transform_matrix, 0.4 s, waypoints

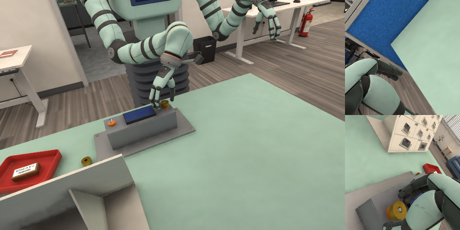R 504 -138 949, 0 0 -100, 36 -93 0, 45, tips 14 10 104, 18 68 105, 3 68 105. L 414 330 1054, 0 0 -100, -100 0 0, 81, tips 13 10 103, 18 -89 104, 3 -90 105. Base. Camera 1009 -301 1293, -75 27 -60, 40 91 -9
right matrix: 0.933 0.360 0.000 0.504 0.360 -0.933 0.002 -0.138 0.001 -0.002 -1.000 0.949; gripper: 0.045; thumb: 0.014 0.010 0.104; index: 0.018 0.068 0.105; middle: 0.003 0.068 0.105
left matrix: 0.000 -1.000 -0.003 0.414 -1.000 0.000 -0.001 0.330 0.001 0.003 -1.000 1.054; gripper: 0.081; thumb: 0.013 0.010 0.103; index: 0.018 -0.089 0.104; middle: 0.003 -0.090 0.105
base: 0.000 0.000 0.000

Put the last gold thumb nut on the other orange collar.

right matrix: 0.920 0.392 -0.001 0.505 0.392 -0.920 0.003 -0.144 0.000 -0.003 -1.000 0.975; gripper: 0.044; thumb: 0.013 0.011 0.105; index: 0.018 0.067 0.105
left matrix: 0.000 -1.000 -0.003 0.413 -1.000 0.000 0.000 0.330 0.000 0.003 -1.000 1.054
